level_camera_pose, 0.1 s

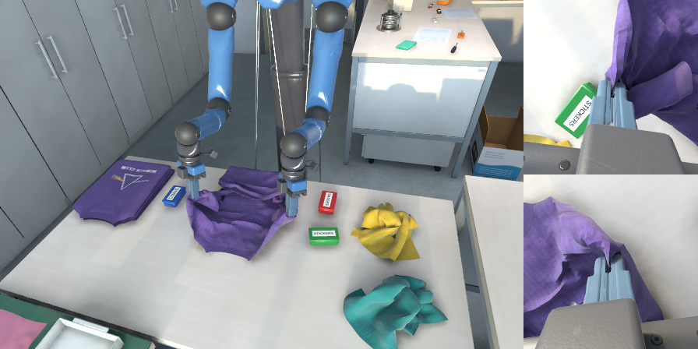R -302 785 888, -8 97 -22, -73 9 68, 3. L 31 780 772, -7 97 -24, -41 19 89, 2. Base. Camera 1713, -5 63 78, 100 8 0
R424696472492597478427509568003 L508695443493597476459519589002 B500500500

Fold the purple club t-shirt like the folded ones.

R422695473492597477418507557001 L508694443492596475464521591000
